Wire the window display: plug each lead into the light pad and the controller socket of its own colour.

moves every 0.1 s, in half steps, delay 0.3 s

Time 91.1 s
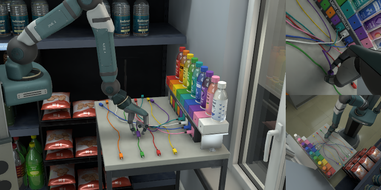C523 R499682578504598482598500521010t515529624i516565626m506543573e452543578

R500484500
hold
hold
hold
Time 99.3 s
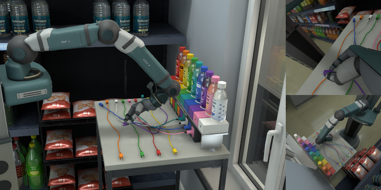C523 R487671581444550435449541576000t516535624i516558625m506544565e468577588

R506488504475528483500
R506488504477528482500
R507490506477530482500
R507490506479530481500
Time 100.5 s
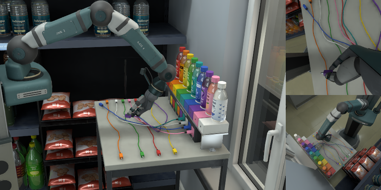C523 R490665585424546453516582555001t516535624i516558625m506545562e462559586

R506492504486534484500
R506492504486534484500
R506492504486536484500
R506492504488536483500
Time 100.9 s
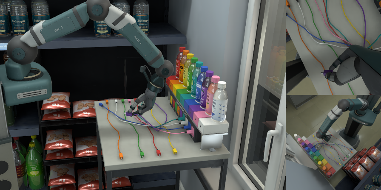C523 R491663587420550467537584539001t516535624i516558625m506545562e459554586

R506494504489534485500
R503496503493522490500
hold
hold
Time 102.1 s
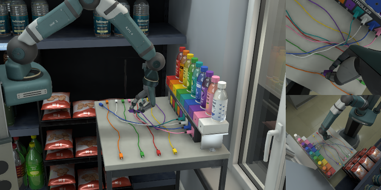C523 R494661590424565499565576500001t516535624i516558625m506545562e452543584

R505494507497538484500
R505494507497538484500
R505494507499536483500
R505496507500536485500
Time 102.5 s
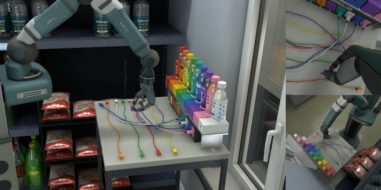C523 R495660592434574516570568478001t516535624i516558625m506545562e448538583

R505496507500538485500
R505496507502538484500
R505496507503538483500
R506498508504538485500
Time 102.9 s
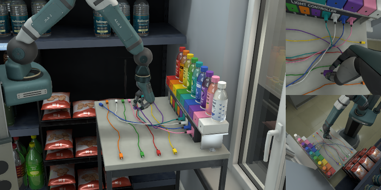C523 R497659594447580529570560462001t516535624i516558625m506545562e444533583

R508498508504538485500
R508500508506536484500
R508500508508536483500
R509500509509536485500
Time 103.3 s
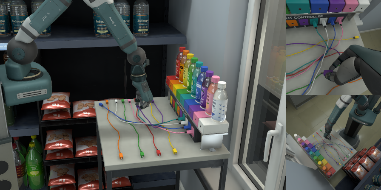C523 R499659596468584544562553443001t516535624i516558625m506545562e441530584

R511502510511536484500
R511506510512536484500
R514508511512536484500
R516510512515536485500
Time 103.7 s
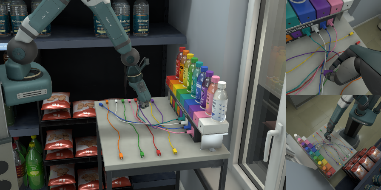C523 R501659598490583554551551431001t516535624i516558625m506545562e438529584

R519512513515536485500
R522514514517534484500
R527518517518532486500
R532524519520532485500
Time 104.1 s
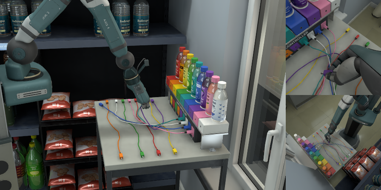C523 R505660601512579561540552425001t516535624i516558625m506545562e439529585

R539528520521532484500
R541532519522532486500
R542532521523530488500
R539530520521526488500
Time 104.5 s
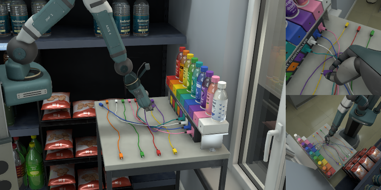C523 R511663604534568565528558424001t516535624i516558625m506545562e443533588

R539528518519522489500
R540526515517520490500
R539524513514514492500
R542524512509510496500
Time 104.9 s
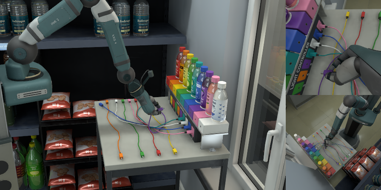C523 R522670609556553565517569429001t516535624i516558625m506545562e451542591

R546524510
R545524508502502499500
R538520507
R524512505
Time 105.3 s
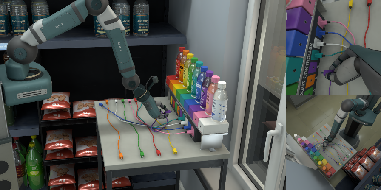C523 R530675612564544563514574434001t516535624i516558625m506545562e456550593

hold
hold
hold
R502500499502504505500
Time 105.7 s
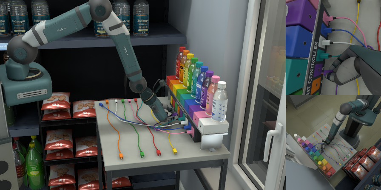C523 R537678614564544563514574434001t516535624i516558625m506545562e459556594

R504498498507514516500
R506498499511520524500
R509498500509524526500
R509498500507518521500
R510498502503510512500
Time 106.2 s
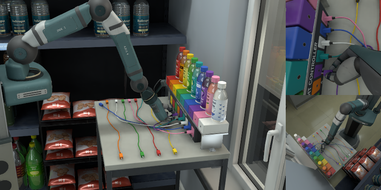C523 R537678613564546562508576435001t516535624i516558625m506545562e459555594

R510498502
R510500502
R510500502
hold
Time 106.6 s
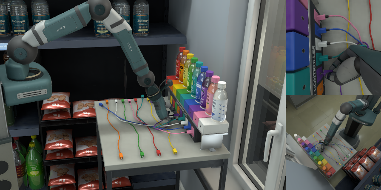C523 R539678613565552556489579440001t516535624i516558625m506545562e459555594

hold
hold
R505500502502502499500t503527488i505474488
R506500504503506503500t504531486i506471485
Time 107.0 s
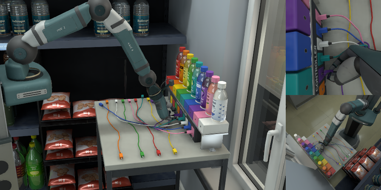C523 R540678613564552556488579440001t515536624i516558625m506545562e459556594

R509498505503508503500i506470485
R509498505502506504500t505531486
R513498505502504505500t505531485
R516498506501504506500
R518498507501506508500
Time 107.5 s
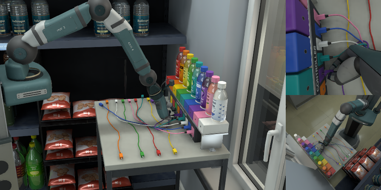C523 R540678613566552554485580442000t514537624i516558625m506545562e459556595

R519498509501506508500
R522496510502506510500
R520498511500506511500
R516496511t513527488i506468484
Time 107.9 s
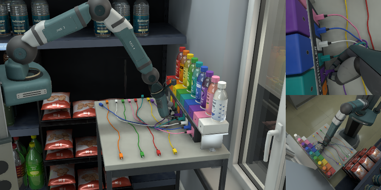C523 R541677614565555553479579443000t510539623i516559625m506545562e459556595

hold
R510498507500500500500
Rt515525488
hold
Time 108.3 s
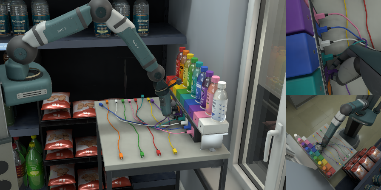C523 R544677615563559550471578444000t506541621i516559625m506545562e460557596

hold
hold
R508500508
R508502508500496489500
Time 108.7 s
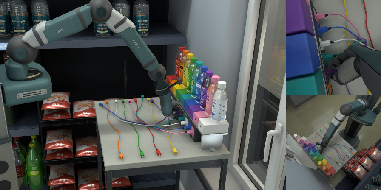C523 R544677615563560550470578445000t506542621i516560626m506545562e460558596

R508506503502492475500t516525488i506468483
R507508501502488464500
R507510501499486459500
R507510501498486457500t512527487i506467483
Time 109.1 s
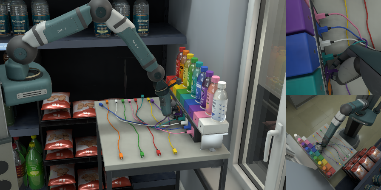C523 R544677615564557551474579444000t507542621i516560626m506545562e460557596

R507510501498488457500
R505508502499492468500t511525489i505470486m500500501
R504504505500496480500t510512496i503484493m500500504
R502502505t509496501i500500499m500499509
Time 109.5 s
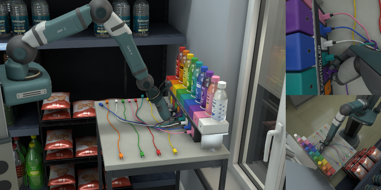C523 R543678614572539557501582443000t507540622i516559625m506545562e460558595

Rt508490502i498507500m500499506
R498498501t509491501i498509500
R486496493t506494501i498510501m500500502
R476494486499502498500t502497500i498511501m500500502
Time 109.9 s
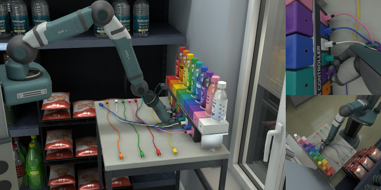C523 R543678613575531558511581443001t510535623i517557625m506544568e461560595

R470492481t499500500i498512501m500500502
R476492485i498510501m500500502
R487496495500500500500m500500502
R496498502t499501500m500500502
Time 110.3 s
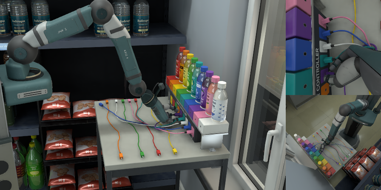C523 R541677612575531558511581442010t517528624i516561625m506544571e461558594

R497500503i500501500
hold
R496498502496496502500i500499500
R493496499491492504500i500498500
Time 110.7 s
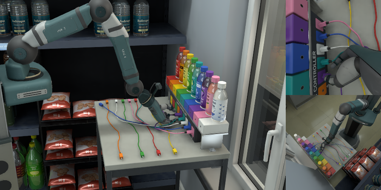C523 R538676610576531557510581443013t515529624i514570626m507544573e460557593

R488494497486488508500i500497500
R485494496481482513500i500497500
R486494498481482513500i500497500
R491498500485484511500
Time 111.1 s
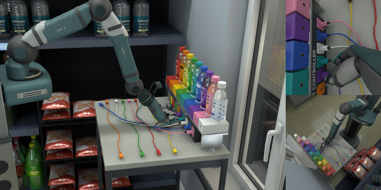C523 R537676610574533558511580441012t515529624i514569626m507544574e459556593

R498504505491488509500i500498500
R507506512493490505500
R512512517496492502500
R516514517498496501500
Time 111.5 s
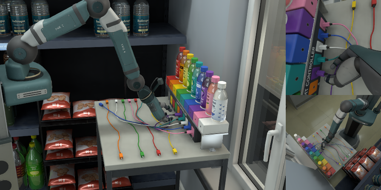C523 R534675610563547562512573433011t515529624i515565626m507544574e457552592

R515512513
hold
R501502502500500500500
hold
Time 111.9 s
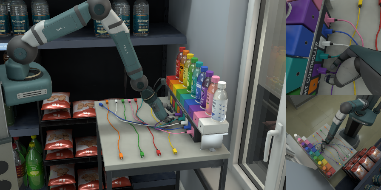C523 R536678613559549564514572432010t515529624i515565626m507544574e459554593

Rt500504500i501493500
hold
Rt500504500i501493500
Rt500504500i501493500
Rt500504500i501493500
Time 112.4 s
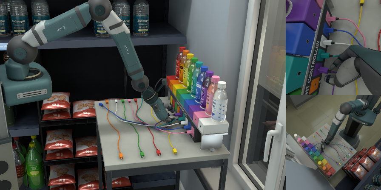C523 R537678613559549564514572432009t515529624i515564626m507544574e459555594

Rt500504500i500498499
Rt500504500i500500499
Rt500503499i501492498
Rt501508497i502488496m500500498
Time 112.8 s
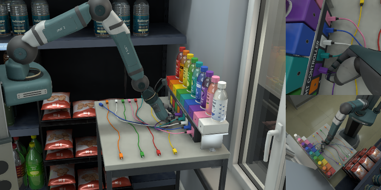C523 R537678613559549564514572432001t515534624i516557627m507544574e459555594

Rt501509497i502487496m500500497
Rt501511497i502487496
Rt501512497i503486495m500500497
Rt501513496m500500497
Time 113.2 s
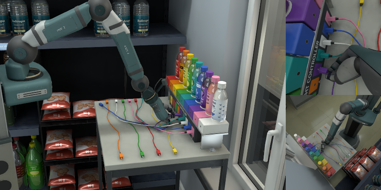C523 R537678613559549564514572432000t515535625i516553626m506544574e459555594

Rt501515495i503485494m500500497
R503498503t500516495i501484494m500500497
Rt500518494i500482492m500500497
hold
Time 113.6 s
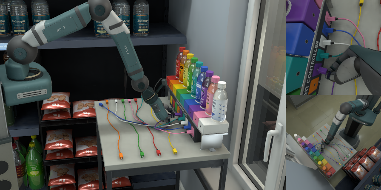C523 R537679613559549564514572432000t516535625i518551626m507544570e459555594

Rt503518494i498485493m500501498
Rt504518494i502482492m500501498
R507498506t505518493i504482491
R515498509t505520492i504481490
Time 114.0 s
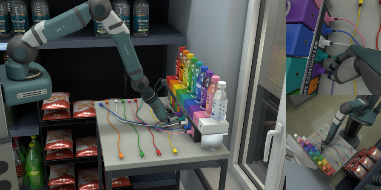C523 R536679613559550564514572432000t513538624i521547625m507544566e459555594

R517498510t505521492i504480490m500500501
R517498508499498498500t506521491i504479489
Rt506522491
Rt507523491i505478488
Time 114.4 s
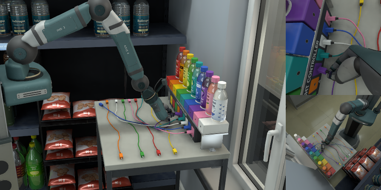C523 R537678614559550564514572432000t512539624i517547624m507545564e459555594

Rt507524490i505477487m500500499
Ri505476487
Rt507525489i505475486
R515500504t508526488
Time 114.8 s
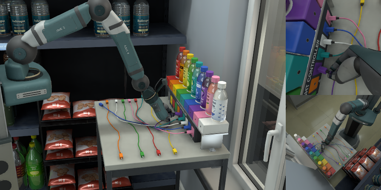C523 R537679614558550564514571432000t511540623i517546624m507545565e459556594

R513506505t508527488i505474485m500500499
R512508503t509528487i506474484
Rt509529486i506474483
Rm500500499
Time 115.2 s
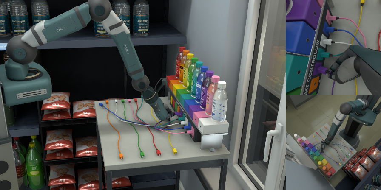C523 R537679614558550564514571432000t510540623i518545624m507545564e459556594

Ri505476485
Rt510525488
hold
hold
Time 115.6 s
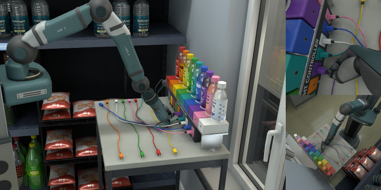C523 R537680614558550564514571432000t509544622i518541622m507545563e460557594

R512504503
R514508502
R514506502
R514502502
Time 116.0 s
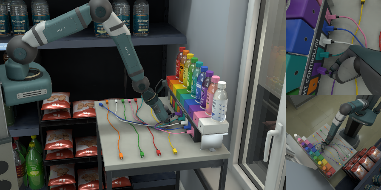C523 R537680614558550564514571432000t509544622i518541622m507545563e460557594

hold
hold
hold
R515502504
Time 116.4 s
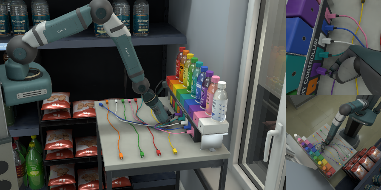C523 R537682614558550564514571431000t508544622i519540622m507545563e460558594

R517506503
hold
hold
hold
R519494505
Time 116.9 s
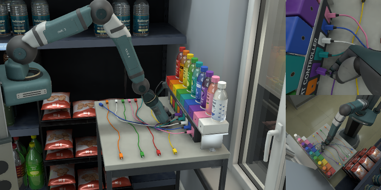C523 R537682614558550564514571431000t508544622i519540621m507545563e461559594

R524494505
hold
Rt510524489
hold
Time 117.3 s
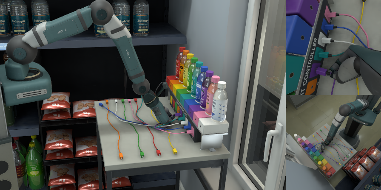C523 R538683614558550564514571431000t508545621i519539621m507545563e461559594

Ri504481487
hold
hold
R507480501t509518492i503484490m500500501
R500468500502502499500t508504498i500500499m500499505
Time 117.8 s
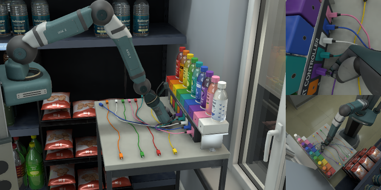C523 R539683614558550564514571431000t508547621i519538621m507545563e461560594

R499470498t507487503i497519504m500501507
R500476496t507480504i497523503m500499510
R490474483500502496500t508477505i497523502m500500509
R477470468498502496500t510479504i498515502m499500505
R465472461491494500500t505491501i499507500m500500502
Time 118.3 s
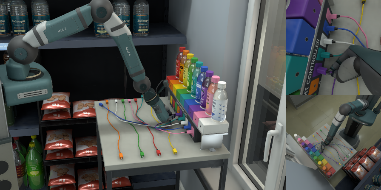C523 R538680614558550564513572432000t508548620i518545623m507544567e460557594

R463470455484486498500t500500501i499503500
R463470451479478496500t498504500i500499500m500499500
R464472453476474495500
R466478454473472494500t499503499
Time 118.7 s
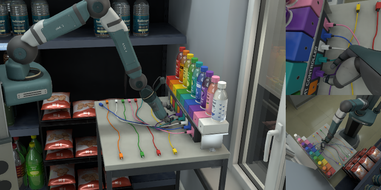C523 R534675609559550563515570430016t517524625i515566625m506544575e457551591

R469484455472470495500
R470490456472470497500i500499500
R471492458473472499500
R471494460473472499500
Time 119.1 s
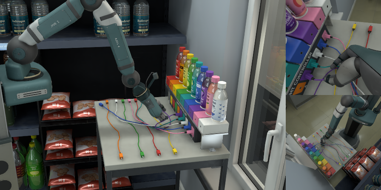C523 R526670599550559563530557423011t516528625i515565625m506543575e453544586

R473492459472472497500
R473496459473472499500
R471496460471472500500
R472496462471472500500
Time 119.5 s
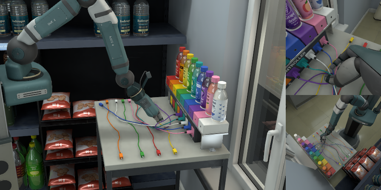C523 R520668590538571560547541422010t515529624i515565625m506543575e450540581

R471496460471472500500
R474496461472472501500
R472498462472472501500
R473498464472472501500
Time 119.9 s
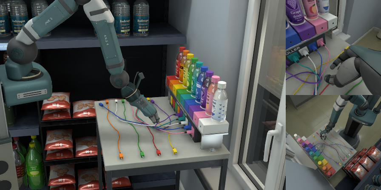C523 R514668583529580552561527425010t515529624i515565625m506543575e447537577

R471498465472472501500
R473498464472472501500
R471500465471472504500
R473500464471472504500
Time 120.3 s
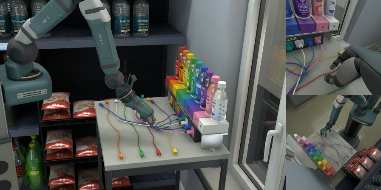C523 R508668574518590539576511436010t515529624i515565625m506543575e445535573

R473500464471472504500
R471500465471472504500
R471502465471474504500
R471502465471474504500
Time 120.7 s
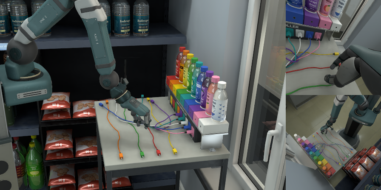C523 R502668566511597522588502452010t515529624i515565625m506543575e443533570

R473504464472474506500
R472504466472474506500
R472506466474476505500
R475506467476478506500
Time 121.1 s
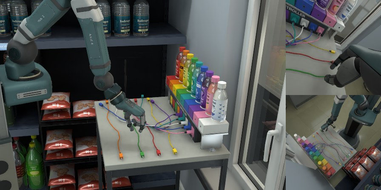C523 R496668558506600504595496470010t515529624i515565625m506543575e441532567

R475508469476478506500
R475512469476478506500
R475516469476478506500
R475524469477478508500
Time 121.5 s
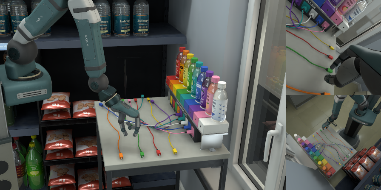C523 R490669551503599486599496488010t515529624i515565625m506543575e440532564

R476530471477480508500
R479528477481484506500
R485520480486488504500
R491512489
